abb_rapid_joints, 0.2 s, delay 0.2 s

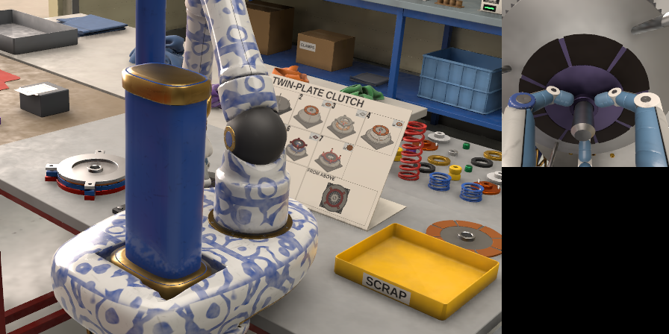R joints -68 34 -7 123 10 24 98, 235 336 62, -1 0 -100, 71 -70 -1, 35, tips 0 -27 131, 20 11 131, -24 13 131. Torso joints 594. Base. Camera -975 -884 822, 70 61 -37, 67 -74 6
MoveAbsJ [-68.0,33.8,-6.6,122.6,9.9,24.2,97.9], vmax, fine, tool0;
g_MoveTo 35.4;
Set_thumb [0.0,-26.6,131.2];
Set_index [20.2,11.5,130.9];
Set_middle [-24.1,12.9,130.9];
Set_torso [593.9];
Set_base [0.0,0.0,0.0];

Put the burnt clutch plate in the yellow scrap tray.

MoveAbsJ [-67.7,34.9,-6.4,122.4,10.0,23.5,97.6], vmax, fine, tool0;
g_MoveTo 18.5;
Set_thumb [0.0,-8.6,122.2];
Set_index [-0.8,-0.5,115.9];
Set_middle [-1.0,0.5,116.3];
